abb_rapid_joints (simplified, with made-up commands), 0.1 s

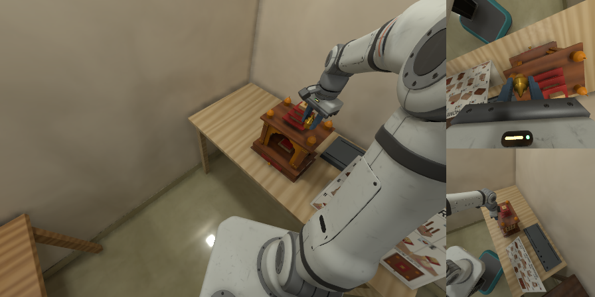R joints 2 11 110 0 58 47, 509 -14 366, 0 0 -100, 76 65 0, 32. Torso joints 537. Base. Camera -6 169 819, 57 15 -81, 26 -97 0
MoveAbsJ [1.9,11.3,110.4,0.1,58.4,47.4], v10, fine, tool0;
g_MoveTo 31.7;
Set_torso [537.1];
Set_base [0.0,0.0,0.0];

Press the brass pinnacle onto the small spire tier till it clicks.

MoveAbsJ [1.2,16.5,98.0,0.1,65.4,47.6], v500, fine, tool0;
g_MoveTo 0.0;
Set_base [-0.2,0.0,0.0];
